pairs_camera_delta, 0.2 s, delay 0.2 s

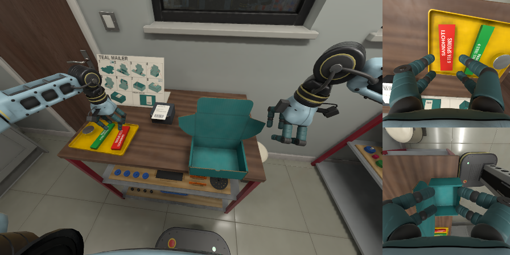R 260 24 426, -11 67 73, -11 73 -68, 34, tips 19 -25 109, 19 25 110, -19 25 109, -19 -25 110. L -336 -13 600, 0 66 75, -100 -3 2, 43, tips 19 30 131, 19 -29 131, -19 -29 131, -19 29 131. Base. Head 6 49. Camera 1289, 0 -66 -75

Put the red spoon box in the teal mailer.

R: position x=+0 y=+0 z=+0 rotation rx=-0.1 ry=+0.0 rz=+0.0 grip=-1 thumb thumb_x=+0 thumb_y=+0 thumb_z=+1 index index_x=+0 index_y=+0 index_z=+0 middle middle_x=+0 middle_y=+1 middle_z=+0 ring ring_x=+0 ring_y=+0 ring_z=+0 | L: position x=+1 y=+21 z=+25 rotation rx=+0.1 ry=+0.1 rz=+0.0 grip=+6 thumb thumb_x=+0 thumb_y=+2 thumb_z=+0 index index_x=+0 index_y=-4 index_z=+0 middle middle_x=+0 middle_y=-4 middle_z=+0 ring ring_x=+0 ring_y=+4 ring_z=+0 | base forward=+0 left=+0 turn_left=+0.0
